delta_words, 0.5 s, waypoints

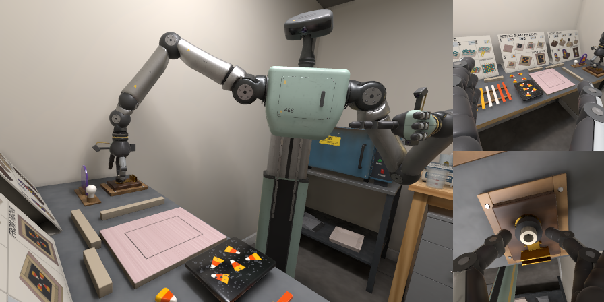R -419 279 840, 1 100 0, -60 1 80, 43, tips 0 -32 145, 23 103 129, 0 30 146, -23 102 129. L 388 -8 520, -94 7 -32, -32 5 95, 126, tips 0 76 145, 23 -74 147, 0 -74 147, -23 -74 147. Base. Camera 338, 1 17 99, 100 -8 0

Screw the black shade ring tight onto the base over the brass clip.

R down 4 away 1 ccw 22 close 24t500509500i500500500m500491500r500500501 L right 0 tipaway 0 B500500500
